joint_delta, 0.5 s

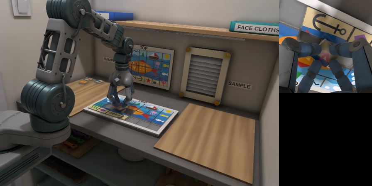R joints 70 -64 14 109 0 58 -72, 472 -192 60, 0 0 -100, 41 91 0, 28, tips 0 -23 155, 23 0 155, 0 23 155, -24 0 155. Torso joints 536. Base. Camera -266 -631 455, 84 40 -37, 45 -89 6

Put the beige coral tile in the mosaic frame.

R594612555428507518135485t500510496i482500491m500482491r516500492 B500500500
